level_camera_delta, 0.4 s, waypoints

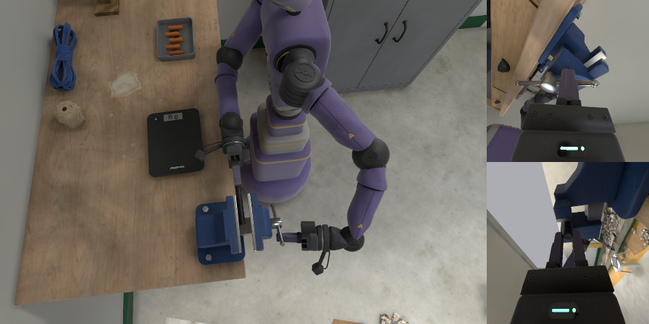R -21 774 236, 11 0 -99, 0 100 0, 15. L 93 824 99, -99 16 4, -16 -83 -53, 0. Camera 1761, -1 93 36, 100 1 0

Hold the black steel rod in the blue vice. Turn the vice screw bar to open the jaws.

R499499500499500500486 L494481568500499501501
